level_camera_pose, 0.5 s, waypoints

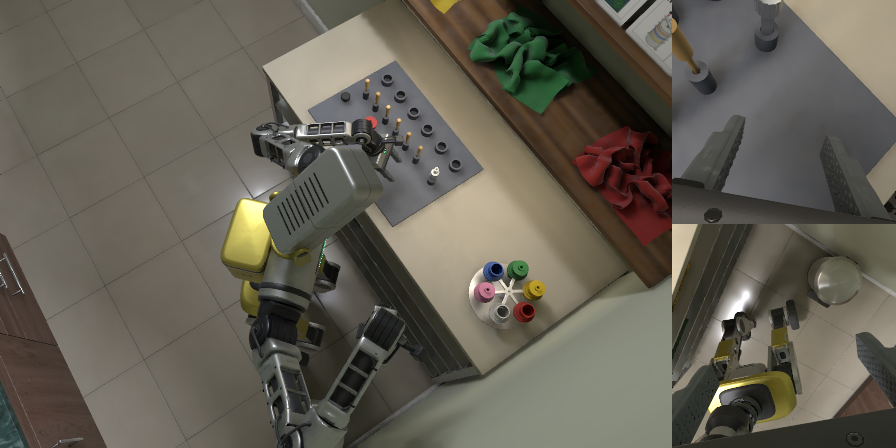R 98 1193 137, 0 100 0, -24 0 -97, 110. L 203 1577 728, 54 82 -20, -34 0 -94, 61. Base. Camera 1666, 1 95 32, 100 -1 0
R524798284500600500476500403110 L551894432554582480466500406061 B500500500

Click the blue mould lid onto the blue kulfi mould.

L523899457555582486475500403061
